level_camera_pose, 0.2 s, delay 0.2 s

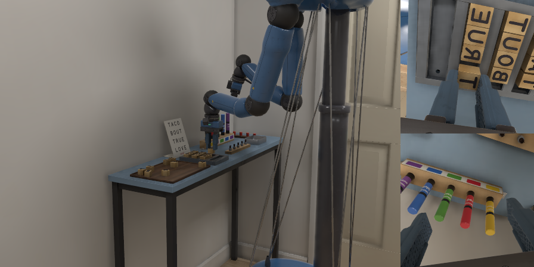R 155 308 2428, -24 95 21, -11 19 -98, 94. L 52 473 2181, 0 100 0, -86 0 50, 25. Base. Camera 531, 0 18 98, 100 0 0
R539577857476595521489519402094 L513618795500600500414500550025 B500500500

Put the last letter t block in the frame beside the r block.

L512623795500600500414500550000
